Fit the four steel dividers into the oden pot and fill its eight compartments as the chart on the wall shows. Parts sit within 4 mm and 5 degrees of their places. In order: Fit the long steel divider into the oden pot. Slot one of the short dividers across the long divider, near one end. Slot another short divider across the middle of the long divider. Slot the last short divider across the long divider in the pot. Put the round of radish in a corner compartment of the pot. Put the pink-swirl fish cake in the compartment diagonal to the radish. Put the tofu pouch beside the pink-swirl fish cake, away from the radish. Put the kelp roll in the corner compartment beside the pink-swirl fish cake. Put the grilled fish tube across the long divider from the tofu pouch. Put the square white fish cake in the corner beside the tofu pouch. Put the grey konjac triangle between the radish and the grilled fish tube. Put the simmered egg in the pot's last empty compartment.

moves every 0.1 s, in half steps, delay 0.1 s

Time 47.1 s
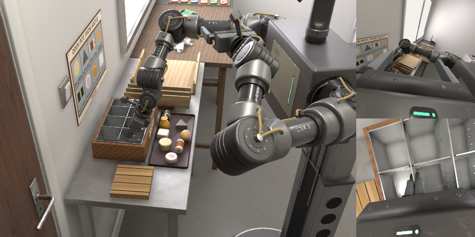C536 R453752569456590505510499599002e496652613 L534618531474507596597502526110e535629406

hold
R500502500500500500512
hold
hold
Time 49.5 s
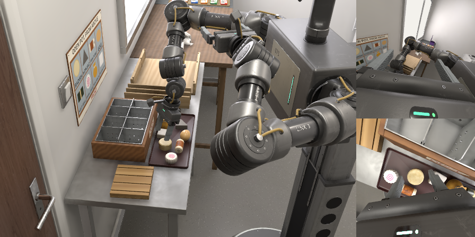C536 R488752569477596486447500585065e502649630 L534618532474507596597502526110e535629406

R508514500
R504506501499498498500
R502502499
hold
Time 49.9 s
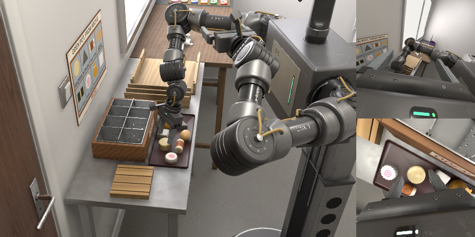C536 R490754569479597485444500583065e502651630 L534618531474507596597502526110e535629406

hold
hold
hold
R500510500
R498520501
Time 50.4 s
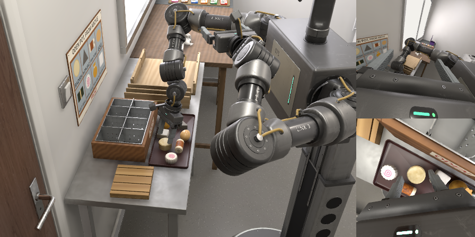C536 R489755569479597485444501583065e502652630 L534618531474507596597502526110e535629406

R498532501
R500536500501500502497
R500530500501500502496
R500520500
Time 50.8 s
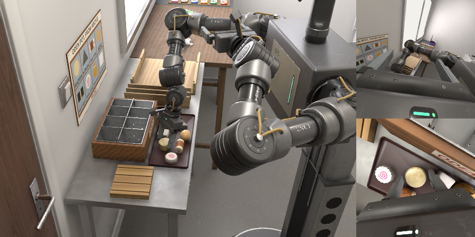C536 R489762569478597485444500583061e503657629 L534618531474507596597502526110e535629406

R500510500500500500497
R502504499
R502500499500500500497
R500500500
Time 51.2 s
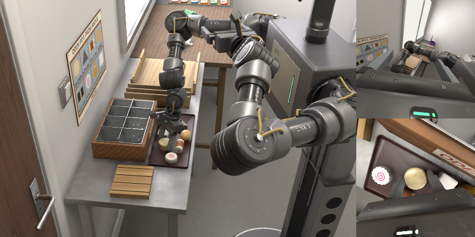C536 R489763569478597486444500583055e503658629 L534618531474507596597502526110e535629406

R500500500500500500497
hold
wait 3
R500484500
R500464500
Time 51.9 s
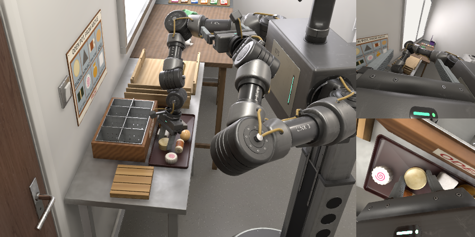C536 R489763569479597486444500583053e503657629 L534618531474507596597502526110e535629406

R496436499500496500500
R487416498500490500500
R471410494500480500500
R456418492500470500500
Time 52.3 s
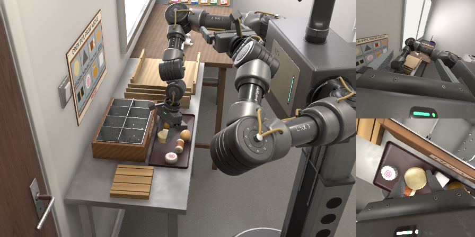C536 R487749568479596484440500580053e503646632 L534618531474507596597502526110e535629406

R443432490500464500500
R431448487500462500500
R423468488502462499500
R416486486500462500500
